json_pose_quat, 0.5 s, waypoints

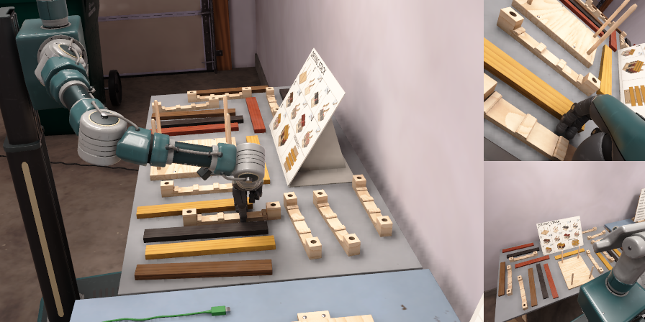R 461 -434 19, -1 1 -100, 13 99 0, 37, tips 15 21 124, 24 73 125, 6 73 125, -10 40 66, -22 39 60. Base. Camera 243 -1647 796, 16 88 -46, 98 -20 -5
{"arm": {"position": [0.461, -0.434, 0.019], "rotation": [0.003, -0.064, -0.998, -0.003], "gripper": 0.037, "thumb": [0.015, 0.021, 0.124], "index": [0.024, 0.073, 0.125], "middle": [0.006, 0.073, 0.125], "ring": [-0.010, 0.040, 0.066], "little": [-0.022, 0.039, 0.060]}, "base": [0.000, 0.000, 0.000]}

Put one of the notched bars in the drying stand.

{"arm": {"position": [0.462, -0.434, 0.013], "thumb": [0.015, 0.020, 0.124], "middle": [0.006, 0.072, 0.125], "ring": [-0.010, 0.041, 0.065]}}
